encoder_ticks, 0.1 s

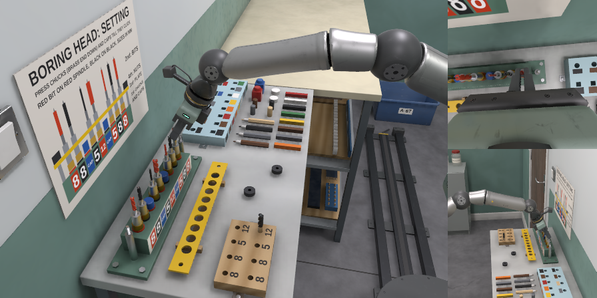R joints -16 58 -23 49 20 46 -2, 841 77 960, 50 -1 -86, -1 -100 0, 6. Torso joints 481. Base. Camera 527 861 1515, 19 -79 -59, -97 -22 -2
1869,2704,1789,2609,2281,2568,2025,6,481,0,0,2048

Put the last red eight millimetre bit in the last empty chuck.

1869,2706,1791,2615,2281,2560,2024,0,481,0,0,2048
